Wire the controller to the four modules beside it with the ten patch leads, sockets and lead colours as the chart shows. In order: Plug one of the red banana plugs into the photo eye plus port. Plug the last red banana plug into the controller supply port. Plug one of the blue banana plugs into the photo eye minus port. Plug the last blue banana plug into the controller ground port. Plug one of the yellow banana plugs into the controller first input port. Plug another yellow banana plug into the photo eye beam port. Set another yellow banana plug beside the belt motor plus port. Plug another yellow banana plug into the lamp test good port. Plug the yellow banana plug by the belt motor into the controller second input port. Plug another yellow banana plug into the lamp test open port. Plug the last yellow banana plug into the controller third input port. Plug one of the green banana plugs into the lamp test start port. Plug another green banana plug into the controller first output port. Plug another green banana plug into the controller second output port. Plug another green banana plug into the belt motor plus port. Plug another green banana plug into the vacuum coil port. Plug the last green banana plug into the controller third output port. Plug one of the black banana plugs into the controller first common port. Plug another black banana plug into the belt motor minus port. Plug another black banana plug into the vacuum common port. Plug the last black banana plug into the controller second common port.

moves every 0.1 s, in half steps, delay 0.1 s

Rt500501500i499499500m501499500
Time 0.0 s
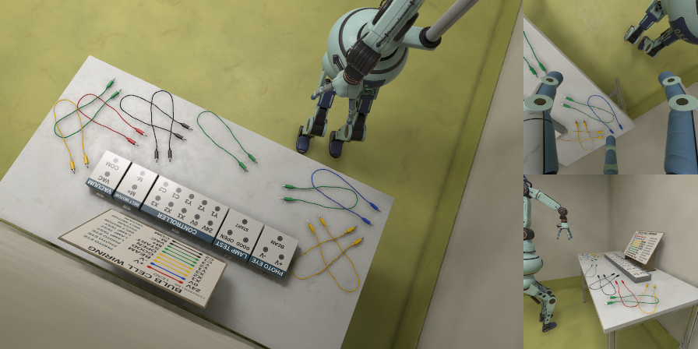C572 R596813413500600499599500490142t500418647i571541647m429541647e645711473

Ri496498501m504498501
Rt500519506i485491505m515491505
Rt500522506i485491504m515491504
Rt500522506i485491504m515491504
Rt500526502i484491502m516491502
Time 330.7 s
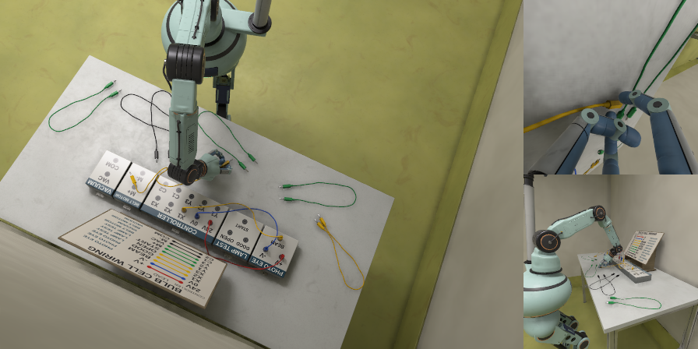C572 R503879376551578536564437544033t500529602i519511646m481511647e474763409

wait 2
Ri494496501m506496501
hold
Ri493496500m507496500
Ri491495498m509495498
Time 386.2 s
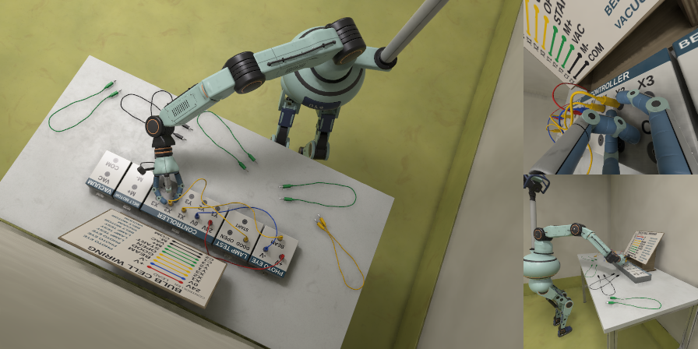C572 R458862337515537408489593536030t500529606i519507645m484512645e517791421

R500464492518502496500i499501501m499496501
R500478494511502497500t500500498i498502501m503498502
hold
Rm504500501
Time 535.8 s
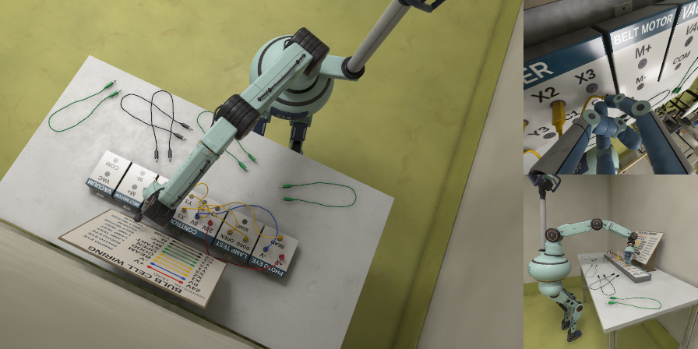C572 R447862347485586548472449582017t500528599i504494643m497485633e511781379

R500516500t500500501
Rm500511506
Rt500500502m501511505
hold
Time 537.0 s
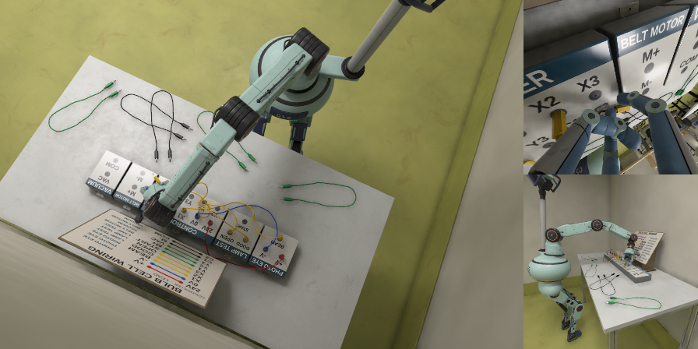C572 R447865347485586548472450582027t500528599i517510646m486508645e511783379

hold
Rt500500502
Rt500501502
hold
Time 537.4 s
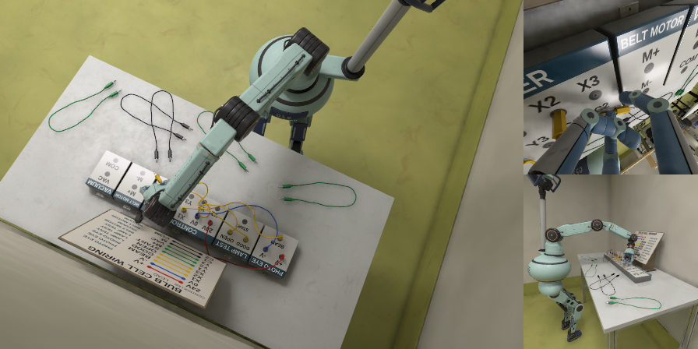C572 R447865347484586548472450582032t500528601i519511647m481511646e511783379

hold
R500482500504500501500
R500466500509500503500
R501464499510500504500
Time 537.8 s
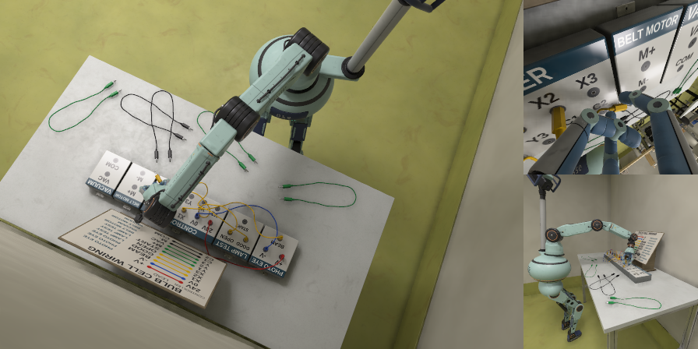C572 R447862347484585550472448581033t500529602i519511647m481511646e511783379

R500470500509500503500
R500484500504500501500
hold
hold
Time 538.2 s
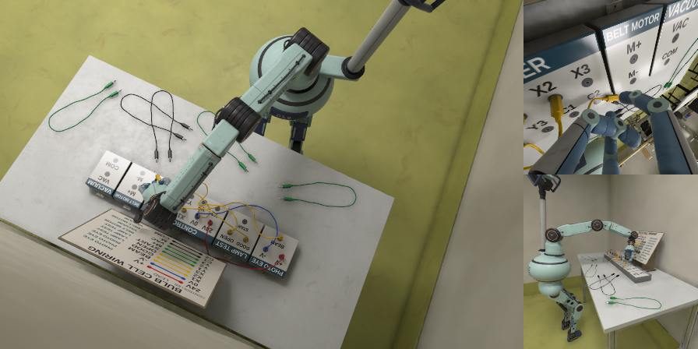C572 R447857347482583553473444578033t500529602i519511647m481511646e512783378

R505504521500486500500
R512512542500474500500
R515520542500472500500
R510532530500474500500
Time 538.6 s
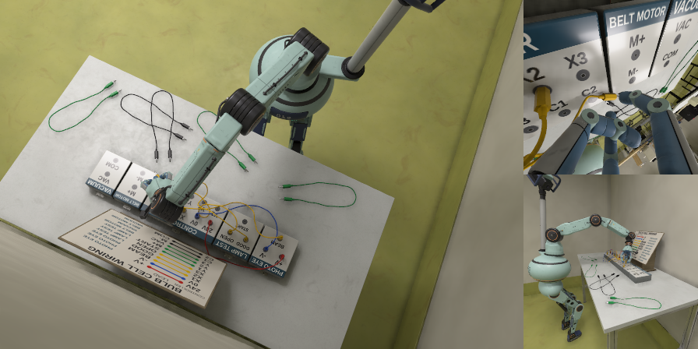C572 R449859352476582551464443574033t500529602i519511647m481511647e514773380

R504534513499484499500
R503528503
R500516500
R500506500
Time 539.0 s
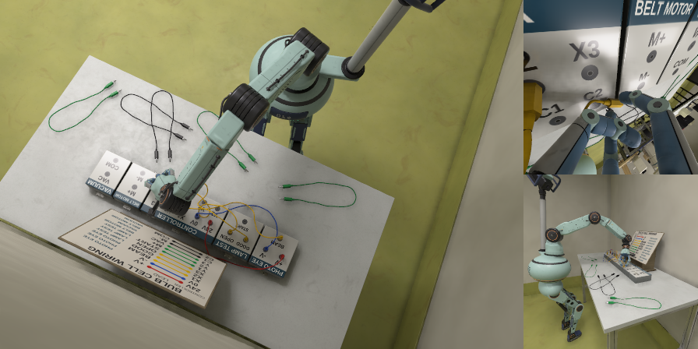C572 R450866355471583548456444571033t500529602i519511647m481511647e516768381

hold
hold
Ri494496500m507496500
Ri487492493m513492493
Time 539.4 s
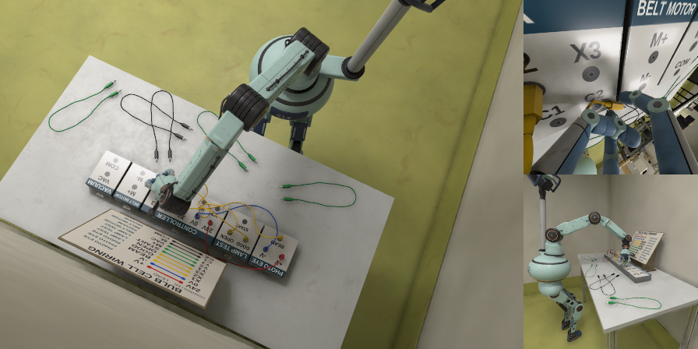C572 R449866355471583548457444571033t500529602i519511647m481511647e516768381

Ri487492493m513492493
Ri487493492m513493492
Ri487494492m513494492
Ri486496492m514496492
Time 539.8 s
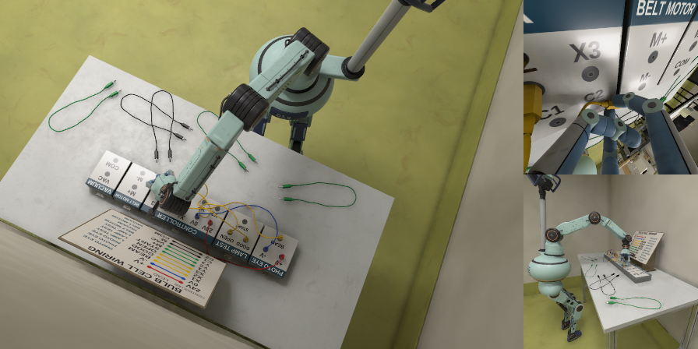C572 R449866355471583548457444571019t500529602i511504643m489504643e516768381

Rm513497492
Rt500499498i486499492
Rm513497493
Rt500499498
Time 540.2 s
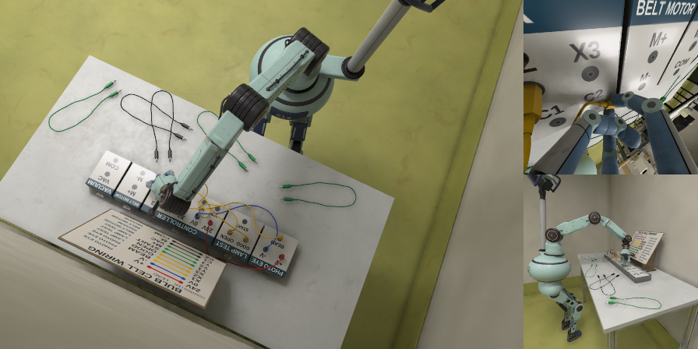C572 R449866355471583548457444571018t500528600i511503642m489503642e516768381

hold
hold
R500488500
R500472500
R500456500
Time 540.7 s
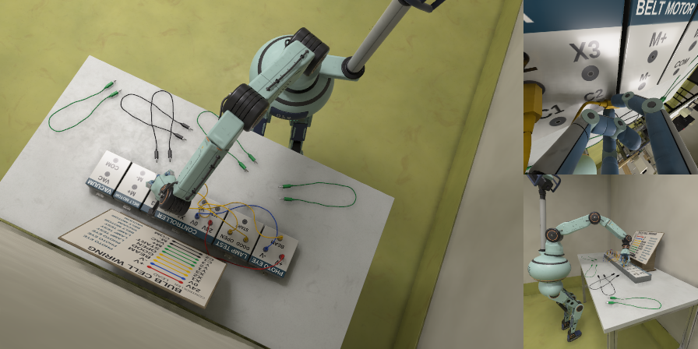C572 R449865355471583548457444571018t500528599i511503642m489503642e516768381

R500450500
R499448499
R499454499
R500472500
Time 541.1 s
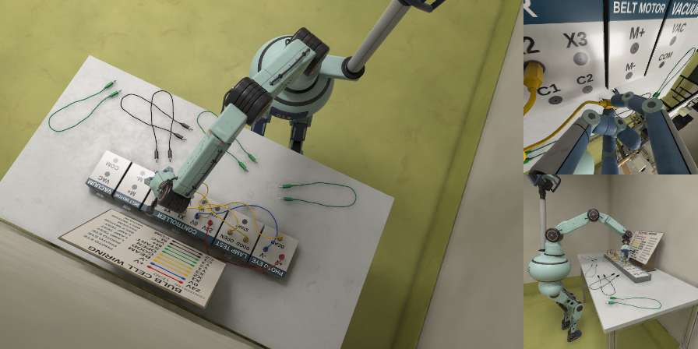C572 R449855355471583548457444571018t500527600i511503642m489503642e517762383

hold
hold
R500500500
R501494501
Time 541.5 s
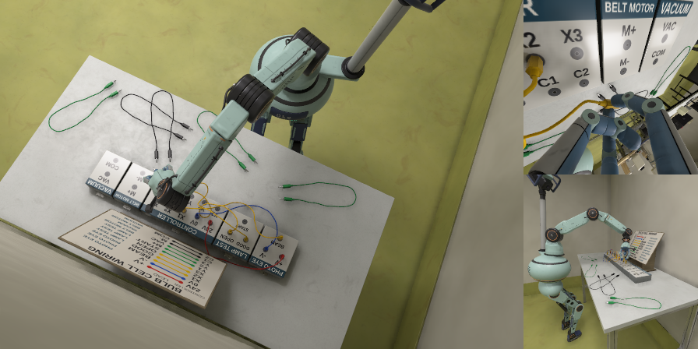C572 R449851355471583548457444571018t500528599i511503642m489503642e518760384

R510472501491502497500
R523446503483506495500
R533422507476508493500
R538414507470508490500
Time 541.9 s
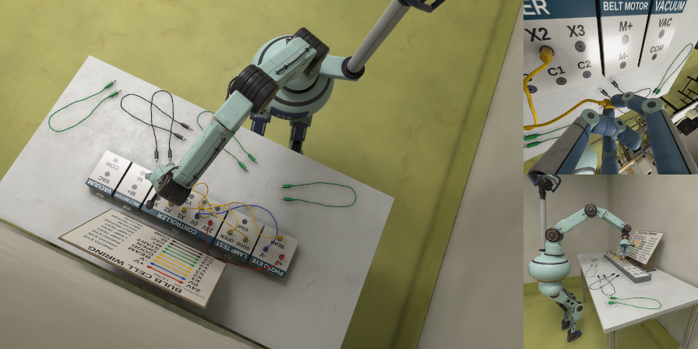C572 R453843355474587541457452576018t500527600i511503642m489503642e520754387

R540410508467508488500
R538412509467508488500
R538412512467510488500
R537416517467510488500
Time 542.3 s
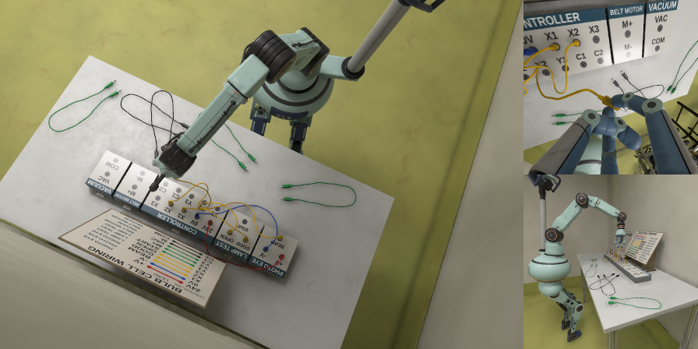C572 R462824356483597520459475588017t500528599i511504642m489502642e529735400

R537420519467508488500
R537426525467508488500
R537438539466510486500
R532458553466510486500
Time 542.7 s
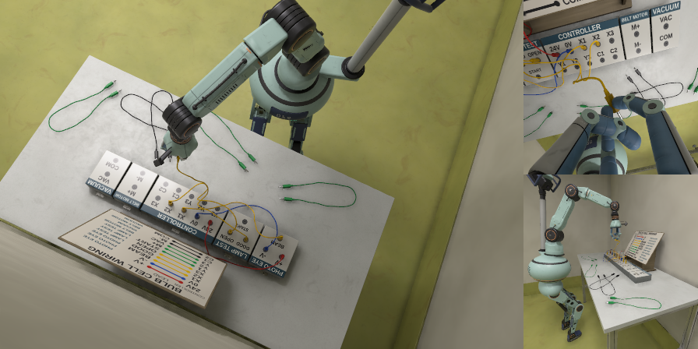C572 R470807361492600495464501593017t500528599i509506642m490499641e539722414

R516498563466508489500
R499538564467508488500
R487562557467510488500
R479572547467510488500
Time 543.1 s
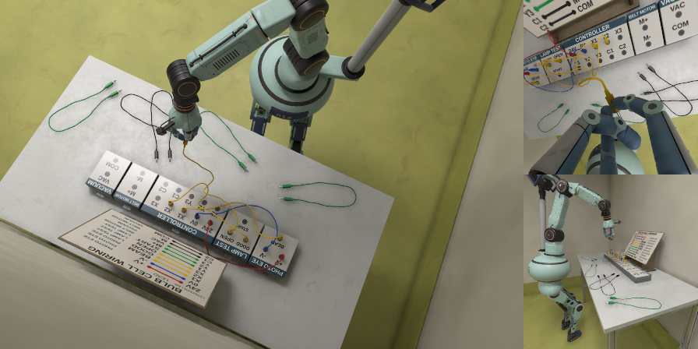C572 R473809373500595470471528592016t500527600i509507642m490499641e546716426

R476576538466508489500
R472578529466508489500
R465580516466510489500
R459580499466510489500
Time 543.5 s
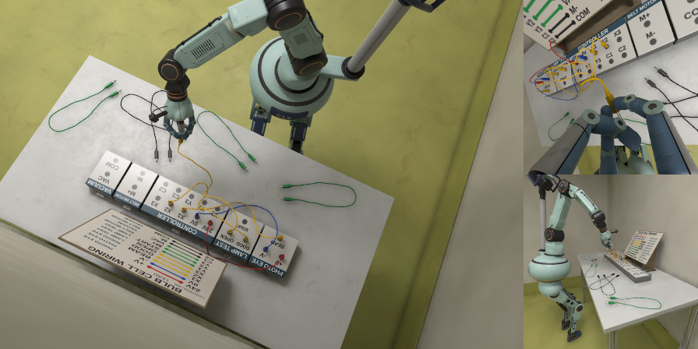C572 R466828380505583444482556581016t500528599i509507642m491498640e529721428

R453574477467508490500
R449566455467508490500
R447558443467510490500
R451554436467510490500
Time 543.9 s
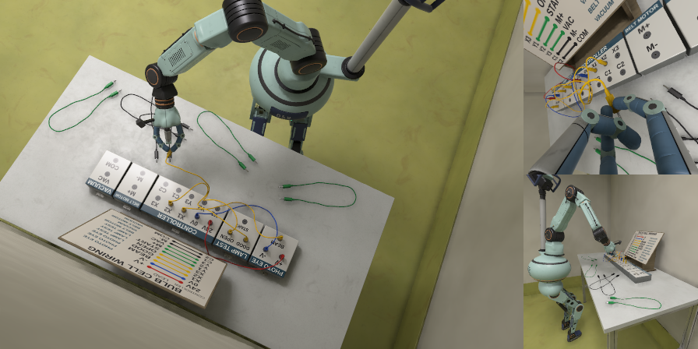C572 R456841373507568427491573568016t500527600i509507642m491498640e512732426

R462548435472508492500
R475542439476506493500
R489534448486504497500
R501526456494502500500
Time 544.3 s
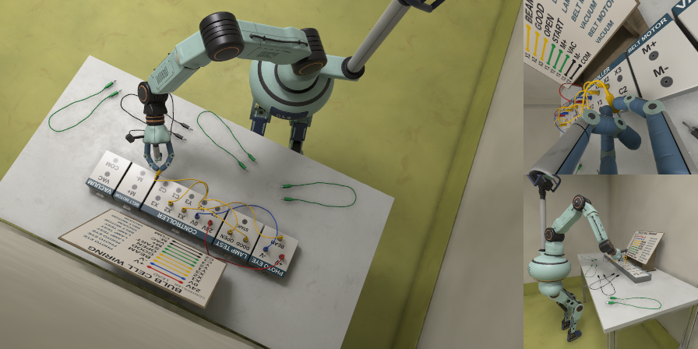C572 R449851359506553415499585553016t500528599i509507642m491498640e497750420

R505512474
hold
hold
hold
R500476497499496504500
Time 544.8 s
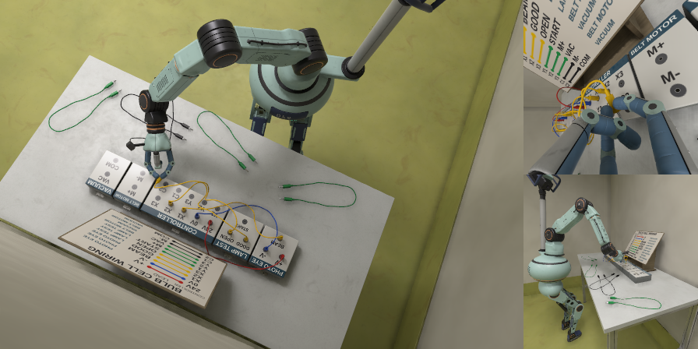C572 R449853356506552415499585552016t500528599i509507642m491498640e497751418

R497454497499492510500
R493460499503482514500
R487478499504472516500
R480496497507468515500
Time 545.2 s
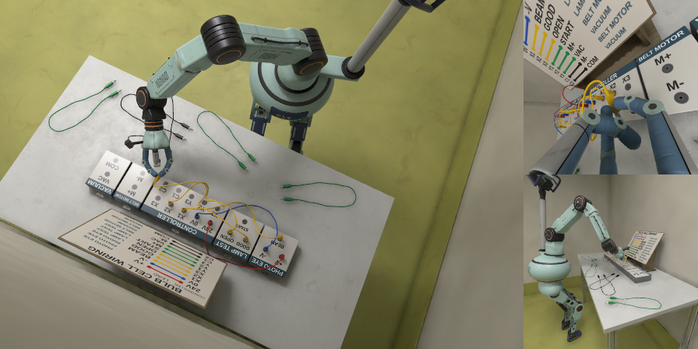C572 R449846355509553415490585552016t500528599i509507642m491498640e499748419

R477506497509468517500
R480508497509468517500
R480508497510468515500
R480508497510470515500
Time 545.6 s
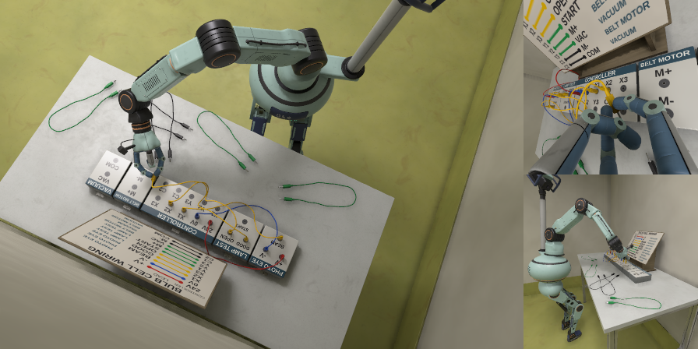C572 R445847355521560423466579552016t500528599i509507642m491498640e495753419

R480508497512470517500
R483508497513470518500
R483508497513472518500
R484508496514472517500
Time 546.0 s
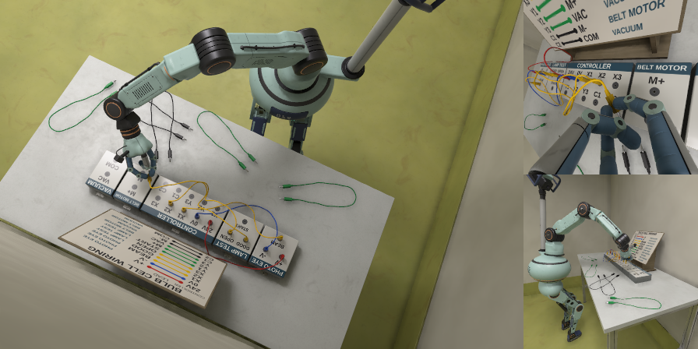C572 R441849355530570435445568548016t500527600i509507642m491498640e492759416

R483508495517472517500
R484508496517472517500
R484508496517472517500
R484510496517474517500
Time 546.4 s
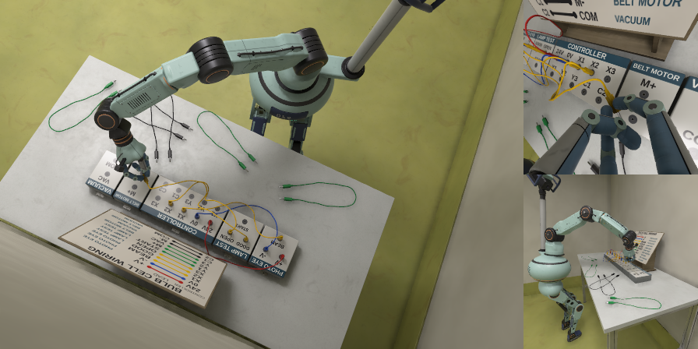C572 R437851355533582453425553540016t500528599i509507642m491498640e491766412

R484510496519474518500
R484510496520474517500
R483510495520476517500
R483514495521476518500
